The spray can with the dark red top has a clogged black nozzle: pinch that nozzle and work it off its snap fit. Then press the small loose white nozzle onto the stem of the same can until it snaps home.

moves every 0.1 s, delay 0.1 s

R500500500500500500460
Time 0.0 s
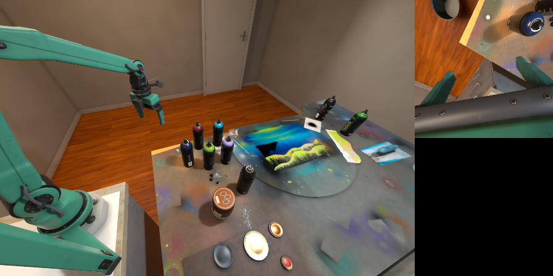C545 R436604378500600500591500458110

R505501502500501500460
R514503507500502500460
R527505513500503500460
R540508519500504500460
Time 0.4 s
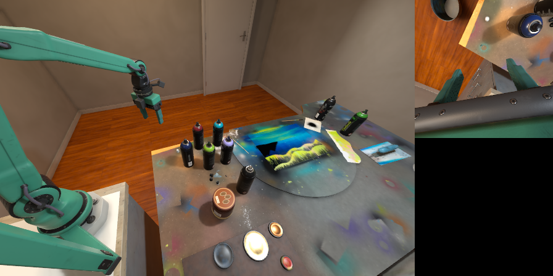C545 R438605379500600500590500457070

R550510524500506500460
R556511527500507500476
R559512528500507500500
R560512528500507500500
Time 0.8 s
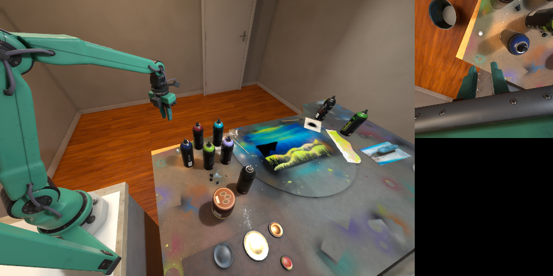C545 R454607386500600500587500451025

R560513528501507500500
R560513529501507499500
R557516527501507499500
R553520525501506500500
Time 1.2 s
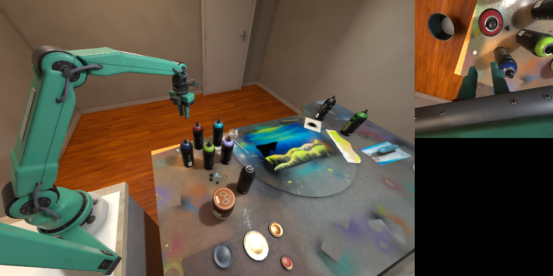C545 R473611396500600500583500445025

R542524520500505500500
R528524514
R515519507
R506512503
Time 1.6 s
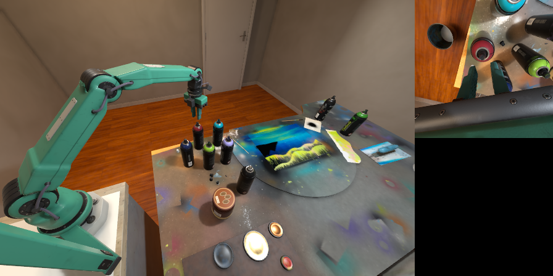C545 R485619402499600499580500441025

hold
hold
hold
hold
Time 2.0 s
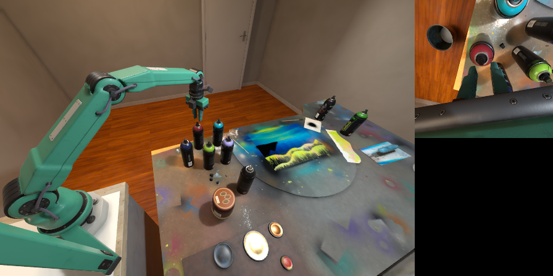C545 R486621402500600500580500441025

R498508502
R497518503
R497527503
R498531502
R499528501
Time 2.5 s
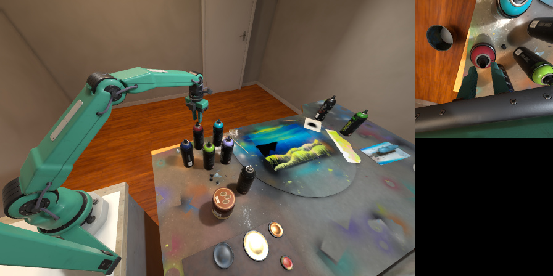C545 R486625403500600500580500441025

R499521500
R499512500
R500506500
hold
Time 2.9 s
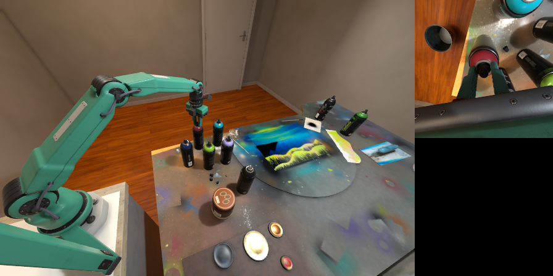C545 R485632403500600500580500441025

hold
R500502500500500500475
hold
hold
hold
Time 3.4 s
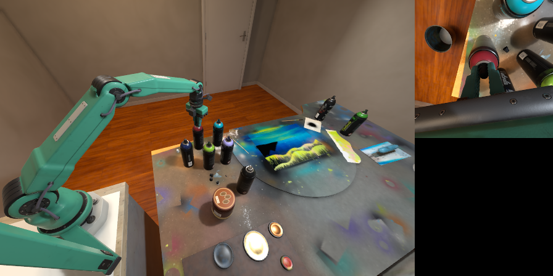C545 R486633403500600500580500441015

hold
R500502500502500498500
R500502500505500496500
R500502500506500494500
R499501499507500494500
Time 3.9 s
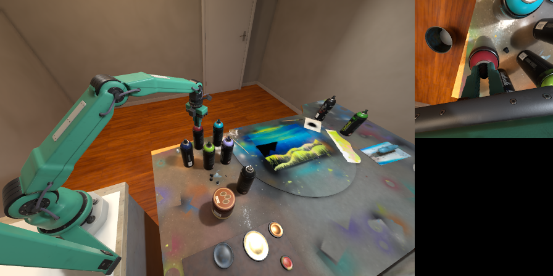C545 R486633403501600502580500441015

R499501499506500494500
R499501499505500495500
hold
R500500500
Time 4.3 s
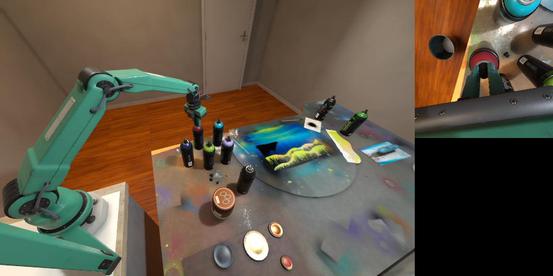C545 R486632403508599509580499441015

R500497500498500502500
R500494500495500505500
R500491500492500507500
R500490499491500508500
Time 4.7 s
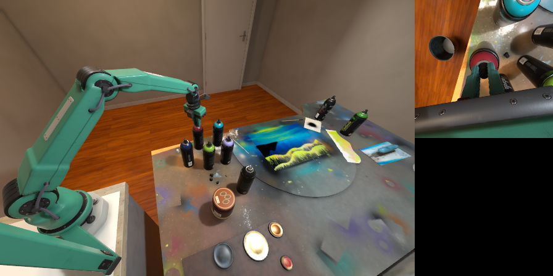C545 R486632403507599508580499441015

R500492500
R500495499
hold
R500499500
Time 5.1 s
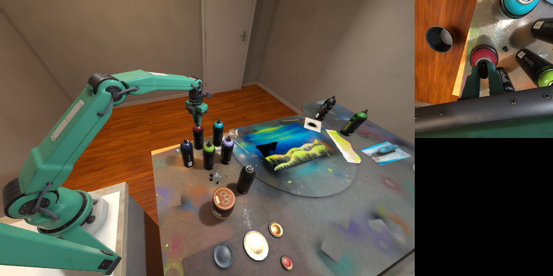C545 R485629403500600500580500441015

hold
hold
R494495497500498500500
R485491494500495500500
R470490487500490500500
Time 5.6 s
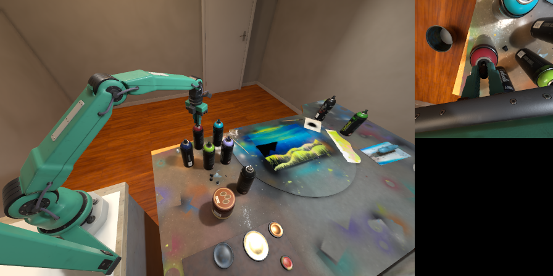C545 R485628403500600500581500441015

R456494480500485500500
R446497474499481501500
R441500472499479501500
R439502471499478501500
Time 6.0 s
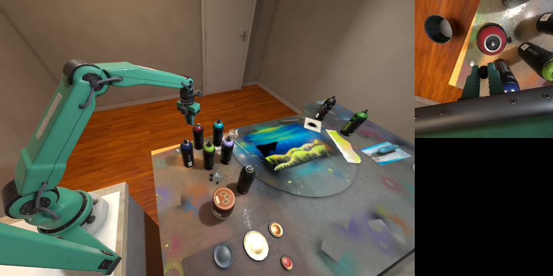C545 R474626398500600501588500453015

R439507471500478500500
R445520474500480500500
R454535479500483500500
R469550485499489500500
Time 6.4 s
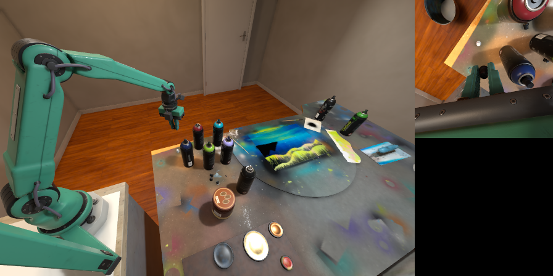C545 R455628389500600501597500475015

R482560492
R492566496
R497568498500499500500
R499568499
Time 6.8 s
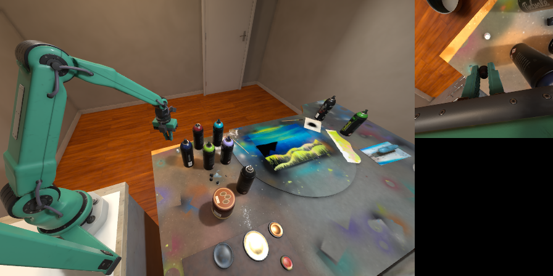C545 R447646385500600500599500484015

R500567500
R500562500
R500553500
R500540500
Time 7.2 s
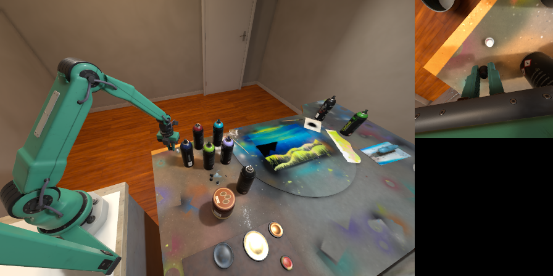C545 R447667385500600500599500485015

R500527500
R500515500
hold
hold
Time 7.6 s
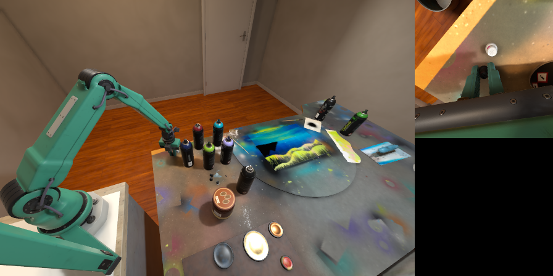C545 R446678385500600500599500485015

hold
R500502500500500500513
hold
hold
R500500500
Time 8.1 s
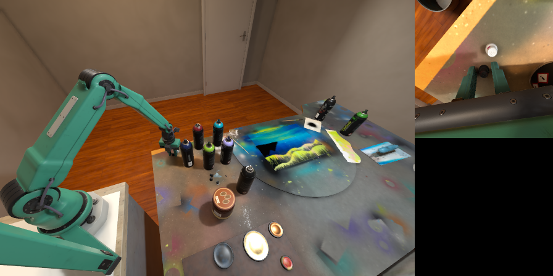C545 R446678385500600500599500485028

hold
R500500500500500500492
hold
hold
R500491500500500500508
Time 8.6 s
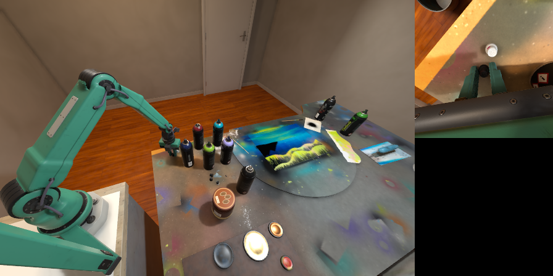C545 R446678385500600500599500485020

R501483501
R507479508
R514481516
R517489520
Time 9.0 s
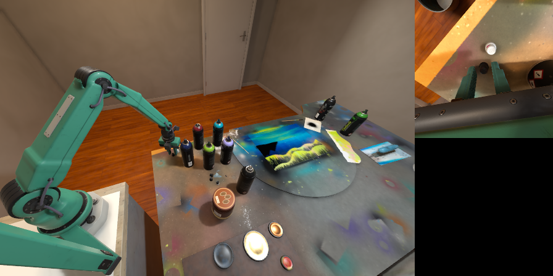C545 R447674385500600500599500485028

R516495519
R510500512
hold
R502500502
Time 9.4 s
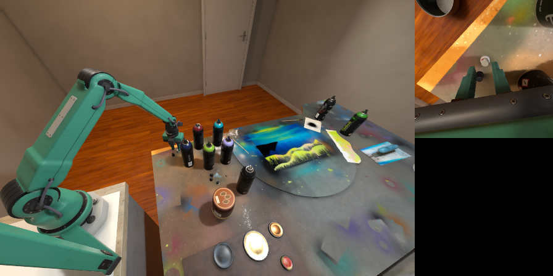C545 R452671391500600500599500485028

R501500501
hold
hold
R501507501
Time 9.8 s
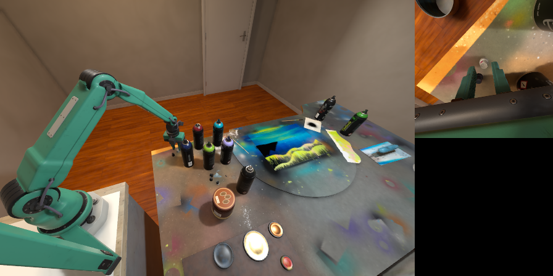C545 R452671392500600500599500485028

R501513501
R501518501
R501517500
R500512500
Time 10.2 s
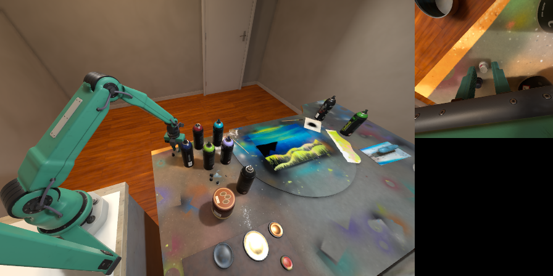C545 R453676392500600500599500485028

R500507500
hold
hold
hold
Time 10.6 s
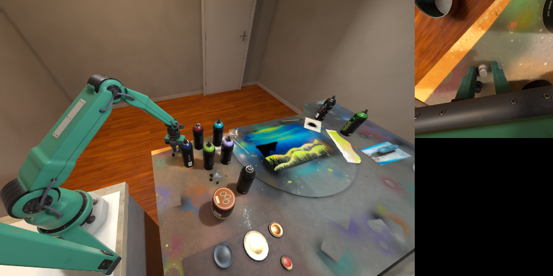C545 R453678392500600500599500485028

R500500500500500500472
hold
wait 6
R500498500
R500490500
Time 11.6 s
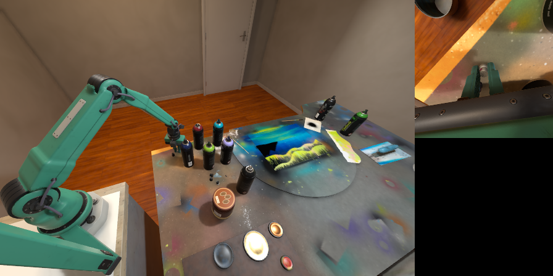C545 R453678392500600500599500485015

R500479500
R500463500
R500450500
R500440500
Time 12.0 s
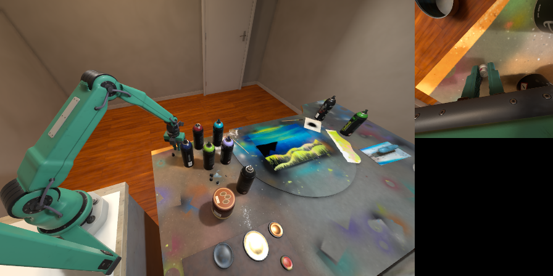C545 R453670392500600500599500485015

R500435500
R500433500
R501433500
R506434501
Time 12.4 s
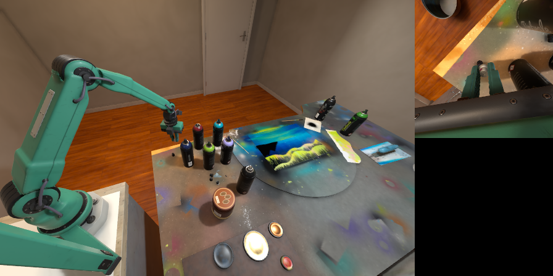C545 R453650392500600500599500485015

R513437504
R527447509
R541459513
R553475517
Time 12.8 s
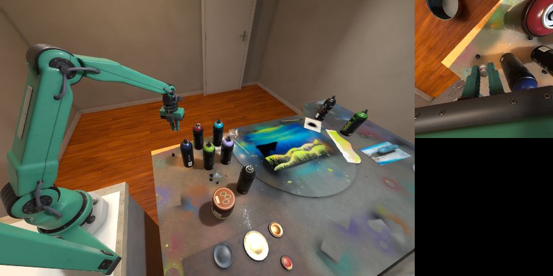C545 R458630394500600500599500485015

R560488519
R560497520
R557501518
R543507514
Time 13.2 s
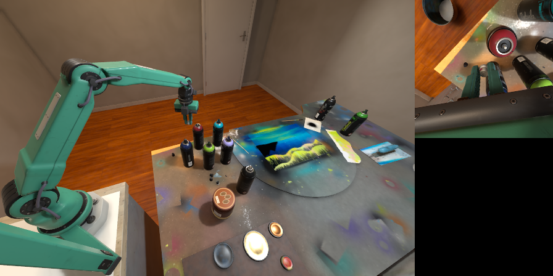C545 R476626400500600500599500485015

R529512509
R515511505
hold
hold
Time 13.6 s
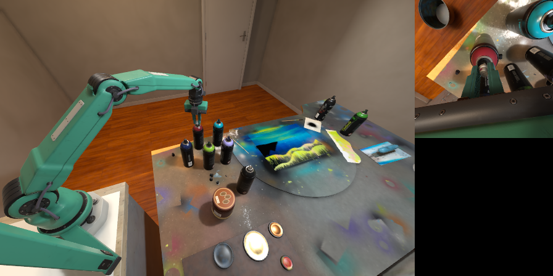C545 R485629403500600500599500485015

hold
hold
R499502500
R499503500
R499503501
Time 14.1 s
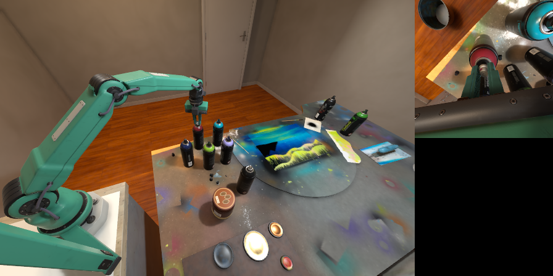C545 R486629403500600500599500485015

R500503501
hold
R500501500
hold
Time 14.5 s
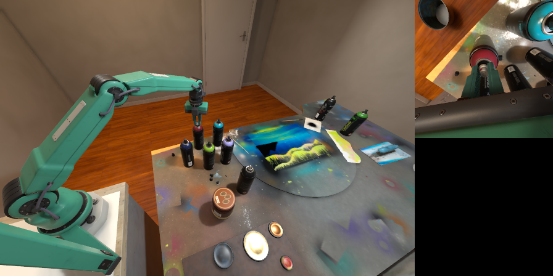C545 R485630403500600500599500485015

hold
R500500499
R501501500
hold
R500502500
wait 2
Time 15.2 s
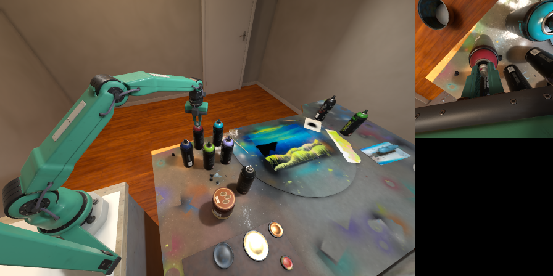C545 R486631403500600500599500485015

hold
R500502500
R500504500
hold
hold
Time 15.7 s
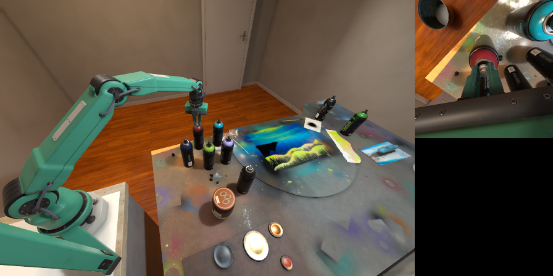C545 R485631403500600500599500485015

hold
R499505500
R499506499
hold
R499506499
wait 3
R499503500
R500501500
R500499500
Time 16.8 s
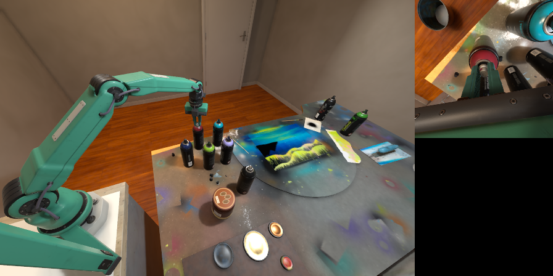C545 R486631403500600500599500485015

R500498500
hold
hold
hold
hold
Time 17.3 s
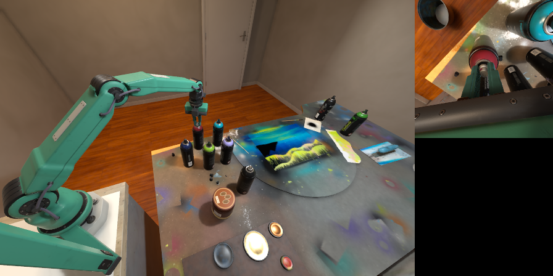C545 R485631403500600500599500485015

R500500500
R500501500
hold
hold
R500501500500500500535
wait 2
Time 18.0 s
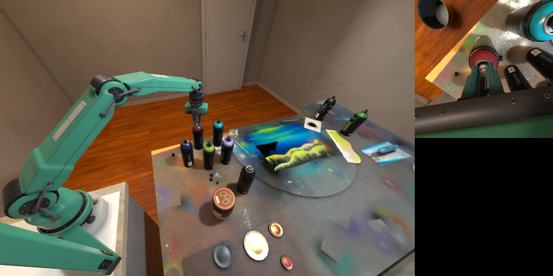C545 R485631403500600500599500485016

hold
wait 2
R500498500
R500491500
R499482499
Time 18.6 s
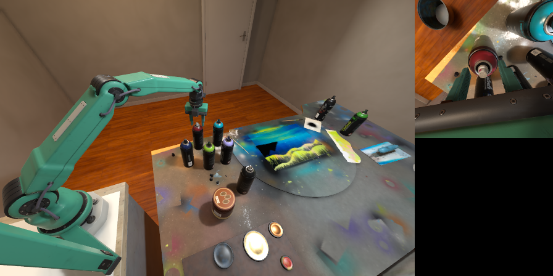C545 R485632403500600500599500485050

R496470496
R491461490
R484461482
R480465477
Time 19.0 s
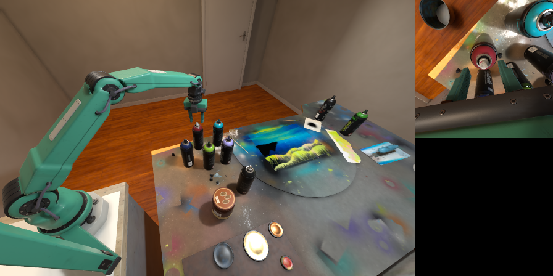C545 R484624402500600500599500485050

R480474477
R484481481
R490489488
hold
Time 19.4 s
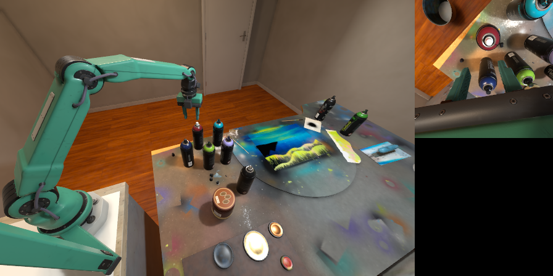C545 R478614395500600500599500485050

R498498498
hold
hold
hold
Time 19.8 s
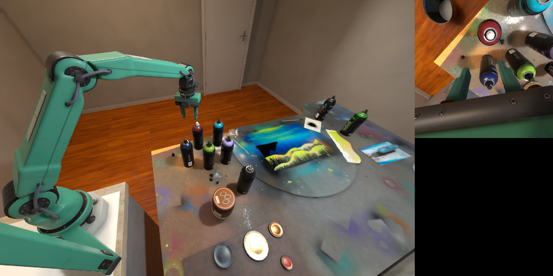C545 R477613394500600500599500485050

hold
hold
hold
hold
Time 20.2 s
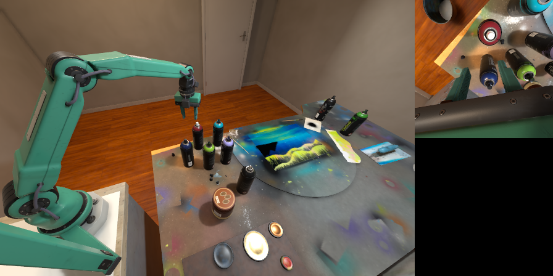C545 R477613394500600500599500485050

hold
hold
hold
hold
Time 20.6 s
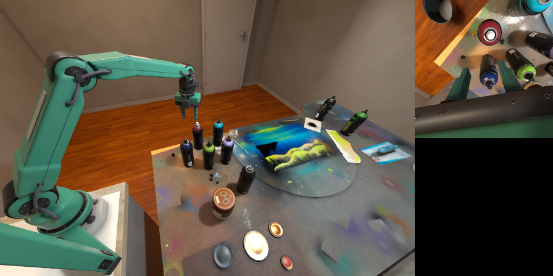C545 R477613394500600500599500485050

done
